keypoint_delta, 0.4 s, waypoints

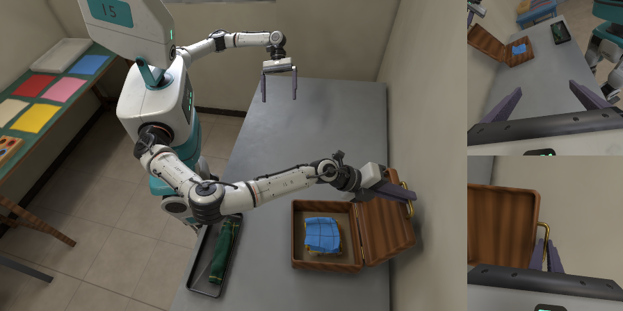R 372 719 378, 89 43 -12, 43 -90 -6, 10. L 81 824 965, -8 65 -76, -94 20 26, 126. Base. Camera 1052, -11 77 62, 99 15 0

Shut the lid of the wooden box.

R500497500501497499497505499 L500499500 B500500500
